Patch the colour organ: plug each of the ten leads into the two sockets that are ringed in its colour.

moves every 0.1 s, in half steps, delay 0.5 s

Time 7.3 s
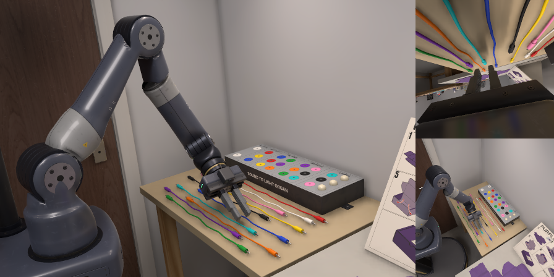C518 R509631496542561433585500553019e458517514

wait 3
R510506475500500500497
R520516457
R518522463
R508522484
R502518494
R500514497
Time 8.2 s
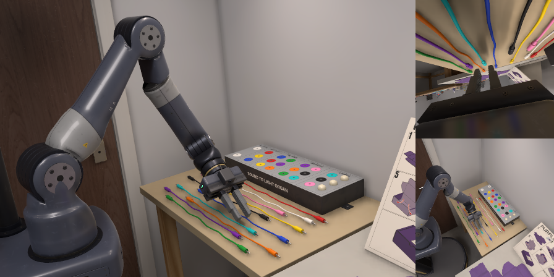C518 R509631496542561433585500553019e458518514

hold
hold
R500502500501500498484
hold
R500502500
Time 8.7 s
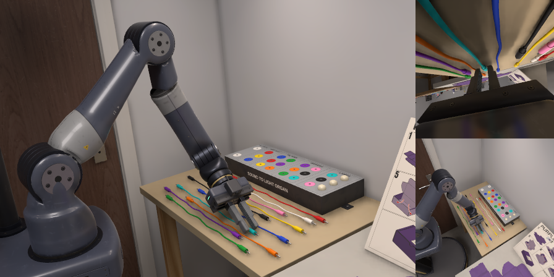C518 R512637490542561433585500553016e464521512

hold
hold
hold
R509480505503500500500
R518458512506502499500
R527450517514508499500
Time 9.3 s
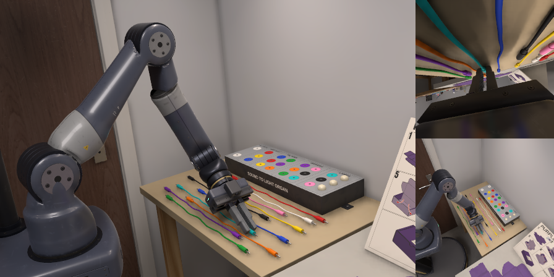C518 R512637490542561433585500553009e464522512

R535454524525516497500
R539460525535524495500
R542464527542526496500
R544468528546528494500
R546470530548530492500
R546472532546528494500
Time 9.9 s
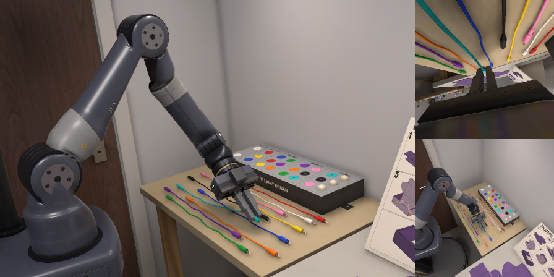C518 R517629493540566436587495549009e461517509

R547474534548528495500
R547474534548530495500
R546476532546530494500
R547476534548530492500
R547480534546528494500
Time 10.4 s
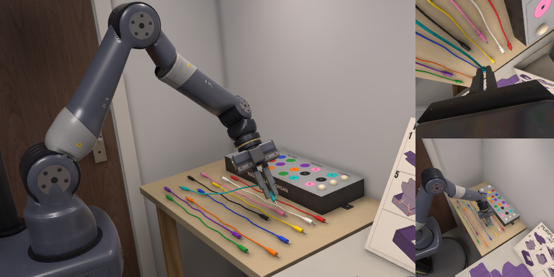C518 R529620501529586458595477519009e459510499

R549480535546528494500
R550480536548530492500
R549482535546528494500
R549484535546528494500
R549484538548530492500
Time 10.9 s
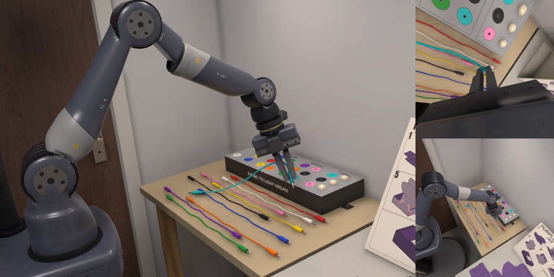C518 R542614511527596492594472480009e461509492

R551486539546530494500
R549492538541524495500
R550496536532520495500
R546510535520512498500
R542524534510504498500
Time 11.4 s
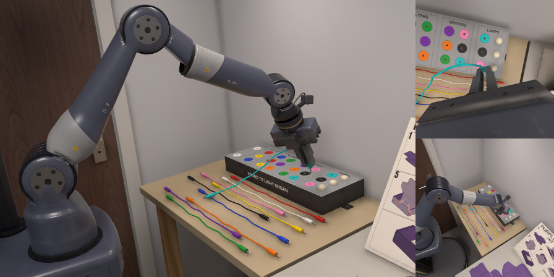C518 R556609521535590525582484445009e466512488

R528534523
R512534510
R503520503
R500506500
hold
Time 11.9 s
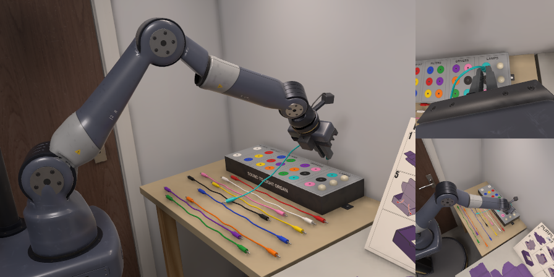C518 R570610532544579542570500428009e473519488

hold
hold
hold
hold
hold
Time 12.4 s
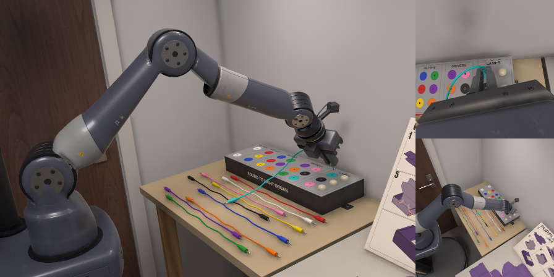C518 R573616534544579543570500428009e478526490

hold
hold
hold
hold
hold
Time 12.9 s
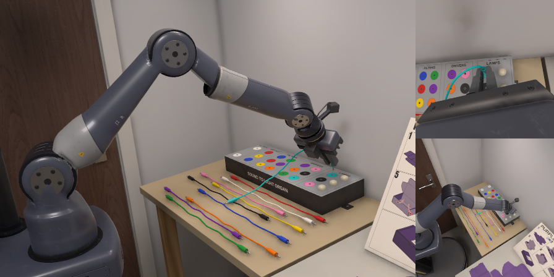C518 R573616534544579543570500428009e478526490

hold
hold
hold
R494502501
R492508501
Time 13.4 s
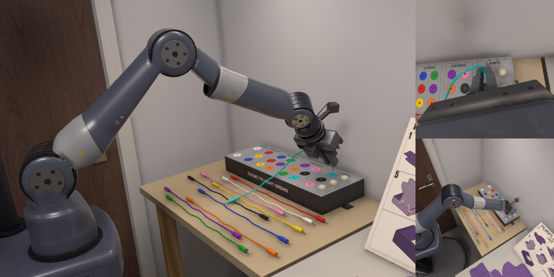C518 R573616534544579543570500428009e478526490

R494510501
R497510500
R497512500
R498512499
R498514499
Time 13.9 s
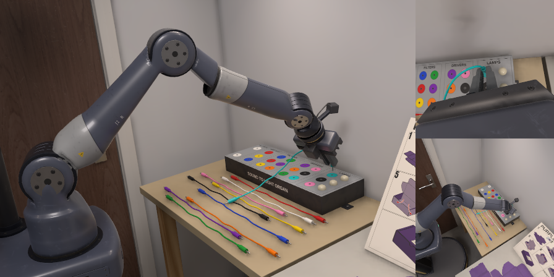C518 R572617534544579543570500428009e478525490

R498516499
R497522497
R497528497
R497530497
R498532499
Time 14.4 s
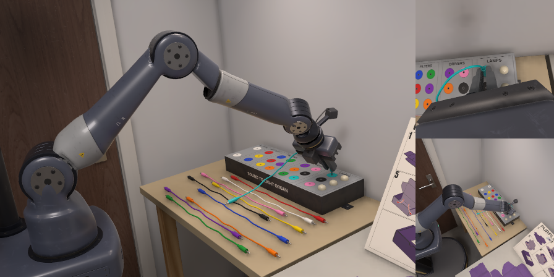C518 R572620535544579543570500428009e479527491

hold
hold
R497518497
R497510497
R497504497
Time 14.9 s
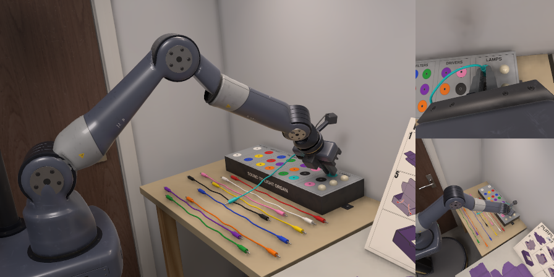C518 R572623535546577544570500428009e480529491

R497498497
R497496497
hold
hold
R497496497500500500510
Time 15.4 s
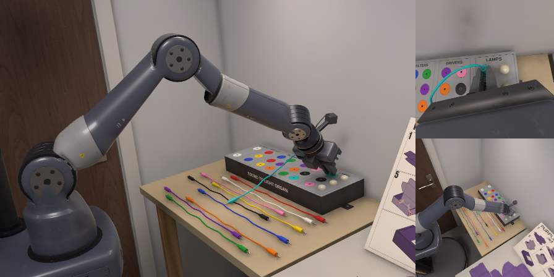C518 R572623535545578544570500428009e480528491

hold
hold
hold
R492488494
R480468484
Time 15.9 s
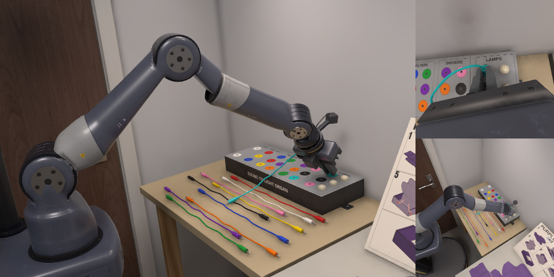C518 R572623535544579543570500428010e480528491

R465454474497502503500
R452452471495504509500
R439458473490506518500
R430470479483510530500
R423484486477514541500
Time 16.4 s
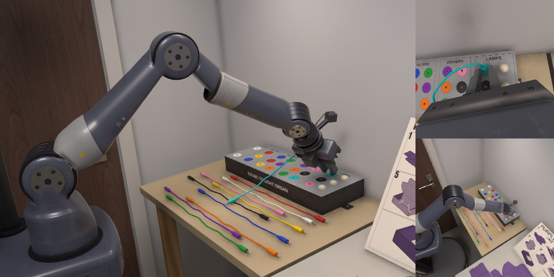C518 R571621534544579543570500428019e479527491

R421494492474516544500
R420504499473516545500
R420514507472516547500
R423520509473516545500
R422524513475516547500
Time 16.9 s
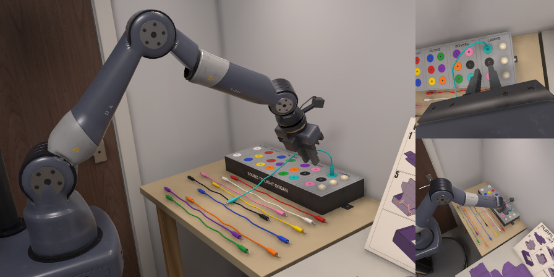C518 R556611527532589532565504424019e469515488

R426526514475516547500
R426530514472516547500
R429532517473516545500
R431534518476516545500
R434538518478514539500
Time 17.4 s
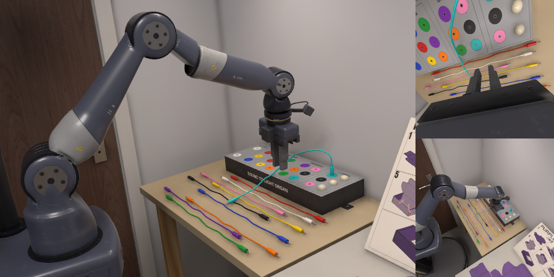C518 R535613528495600506549508413019e468516495

R436542518482510532500
R447542514488506521500
R464540509497504510500
R479530506500502503500
hold
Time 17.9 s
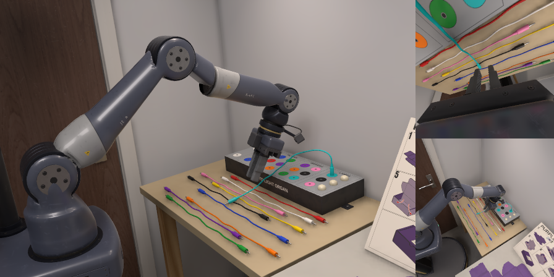C518 R515622533453587487533503405019e475530505

R497502497
hold
hold
hold
R492502494500498500497
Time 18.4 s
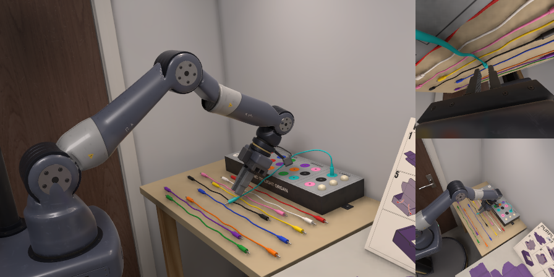C518 R505632536442579483528500404019e478539511

R483508489500498500497
R482516490
R488518493
R493516496
R497510497
hold
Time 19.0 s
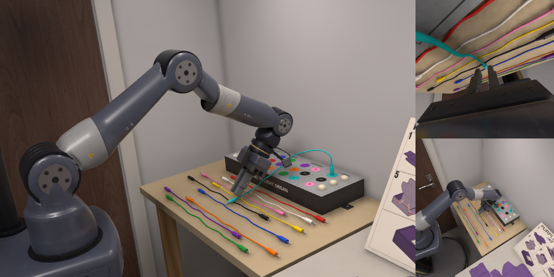C518 R504633535442579482529500404016e478539511

hold
R498500499500500500484
hold
hold
hold
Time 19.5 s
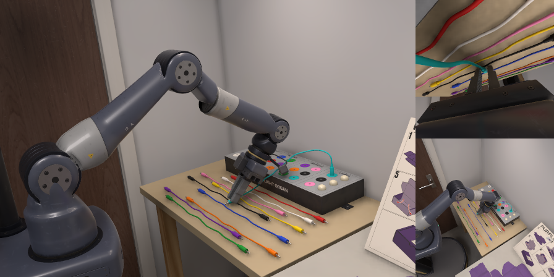C518 R502637534442579482529500404016e478539511

hold
hold
R506478499501498498500
R511458499504498495500
R520448498510494485500
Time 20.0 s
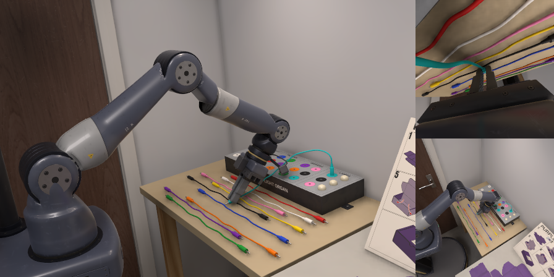C518 R502637534442579482529500404009e478539511

R527450496517490476500
R534454497524484465500
R539460496527482458500
R544462497530480454500
R544462497530480454500
R547464497530480454500
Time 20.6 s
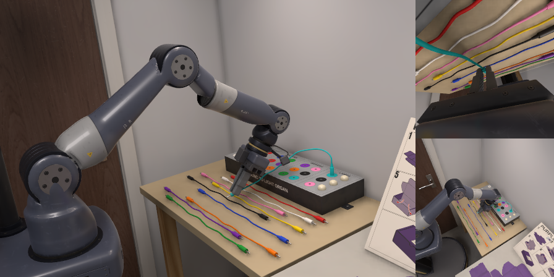C518 R505630534446583483531501405009e476534510

R548466498530480454500
R550470499530480454500
R551470501530482454500
R551472501531482456500
R554474500531480456500
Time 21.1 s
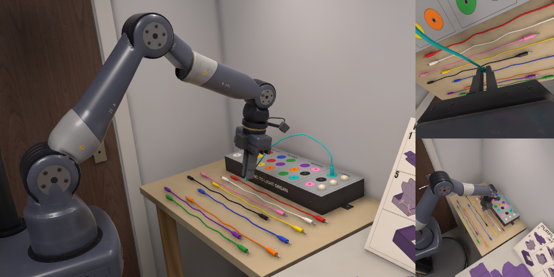C518 R516619534483598501549509413009e464515501

R556480502526482459500
R556486502519486467500
R553504505512492479500
R546522510
R531536510503498497500
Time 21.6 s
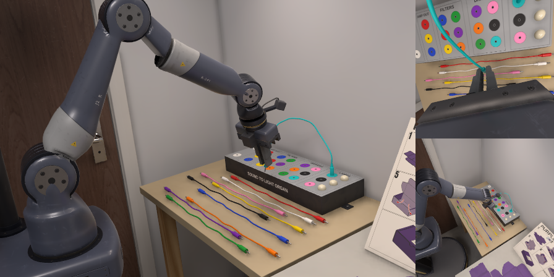C518 R529611534522593530568507427009e456505491

R513538506
R502522501
R498506499
hold
hold
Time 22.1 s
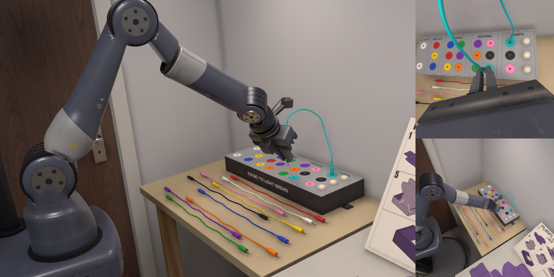C518 R544611536539579547576500435009e461509489

hold
hold
R497498500
hold
R497498500
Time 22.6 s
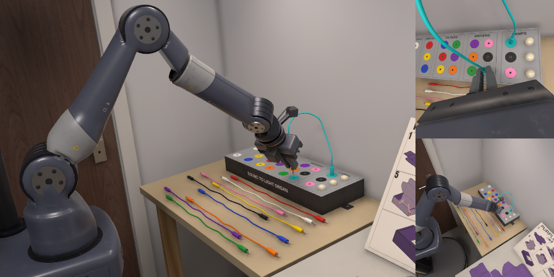C518 R546616536539579547577500436009e465512490

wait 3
R502506501501500498500
R503514500503500497500
R501516498
R500514497501502498500
R498514499
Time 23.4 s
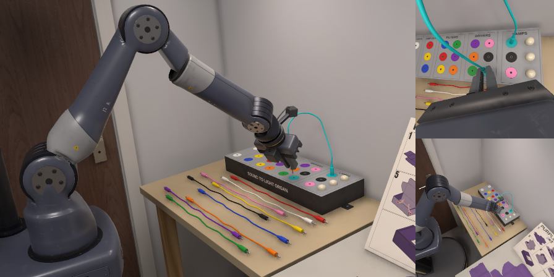C518 R546616537539579547577500436009e465512490

R498518499
R498522499
R498526499
R498528499
R498524499
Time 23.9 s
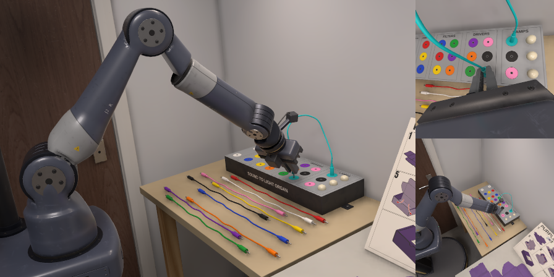C518 R546620537541578548576500435009e467514490

R498524499
hold
R498516499
R498508499
R498502499
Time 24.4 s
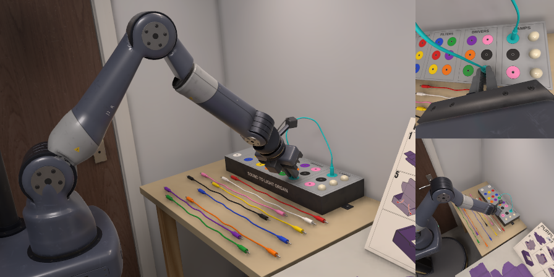C518 R547623537542576549576500435009e469516491

R498498499
R498496499
hold
hold
R498496499500498500510
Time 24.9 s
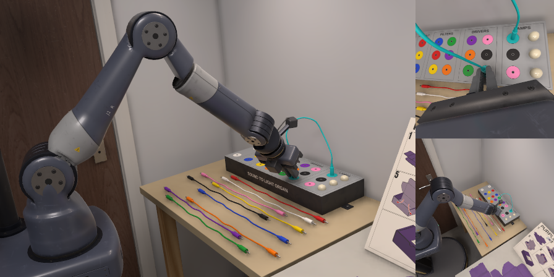C518 R547623537541577549576500435009e469516491

hold
hold
hold
R492488491
R481470479
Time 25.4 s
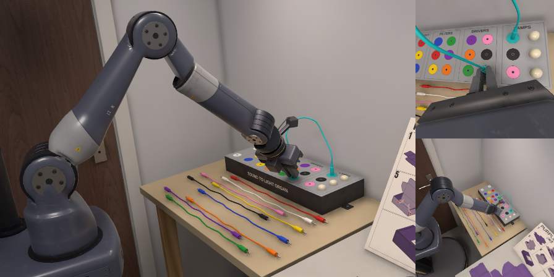C518 R547623537541578548576500436009e469515491

R467458471500504503500
R456456469499508507500
R448462472502514517500
R440468479503522528500
R436474489502528538500
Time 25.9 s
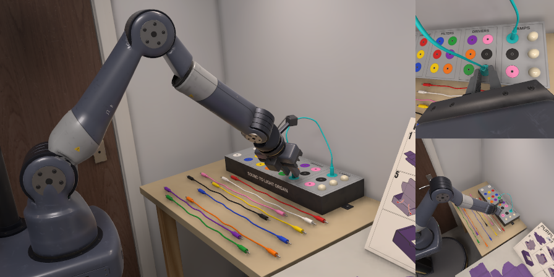C518 R546621536540578548577500436019e468515490

R432482501501532542500
R430490513503534544500
R431498524504536545500
R435504532504536545500
R440506539503534544500
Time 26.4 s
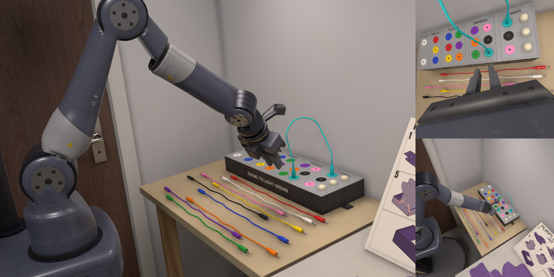C518 R532611529534583544566512426019e456504486

R443510541503534544500
R446512544504534545500
R448514548504534545500
R451516548503534544500
R451518548504534545500
